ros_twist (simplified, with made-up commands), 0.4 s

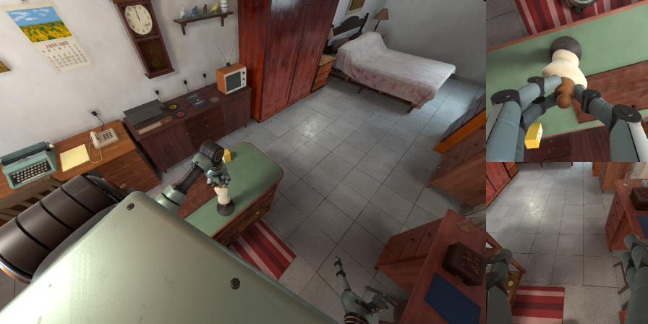R 329 -298 304, 85 -18 -50, -23 -97 -3, 126, tips 0 -75 146, 12 74 147, -12 74 147. L 406 321 284, -1 0 -100, -79 62 1, 11, tips 0 14 145, 12 -15 146, -12 -14 146. Base. Head 30 52. Camera 116 13 967, 53 32 -78, 50 -87 -1

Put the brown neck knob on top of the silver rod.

right_twist: {linear: {x: 0.000, y: 0.000, z: 0.000}, angular: {x: 0.00, y: 0.00, z: 0.00}}
right_gripper: {position: 0.126}
right_thumb: {thumb_x: 0.000, thumb_y: 0.000, thumb_z: 0.000}
right_index: {index_x: 0.000, index_y: 0.000, index_z: 0.000}
right_middle: {middle_x: 0.000, middle_y: 0.000, middle_z: 0.000}
left_twist: {linear: {x: 0.004, y: 0.002, z: 0.000}, angular: {x: 0.00, y: 0.00, z: -2.03}}
left_gripper: {position: 0.000}
left_thumb: {thumb_x: 0.000, thumb_y: 0.000, thumb_z: 0.000}
left_index: {index_x: 0.000, index_y: 0.000, index_z: 0.000}
left_middle: {middle_x: 0.000, middle_y: 0.000, middle_z: 0.000}
cmd_vel: {linear: {x: 0.000, y: 0.000}, angular: {z: 0.000}}
head: {pan: 0.00, tilt: 0.00}
